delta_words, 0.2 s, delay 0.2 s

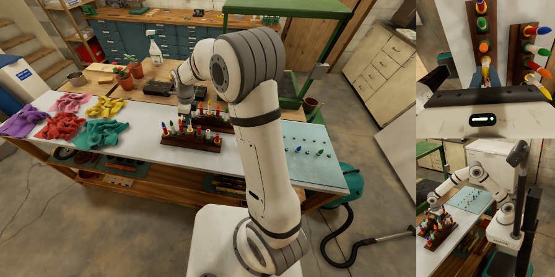R -94 532 532, 0 100 0, 19 0 98, 16. Base. Camera 707, 0 79 62, 100 0 0

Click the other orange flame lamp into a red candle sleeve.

R right 0 open 16 B500500500
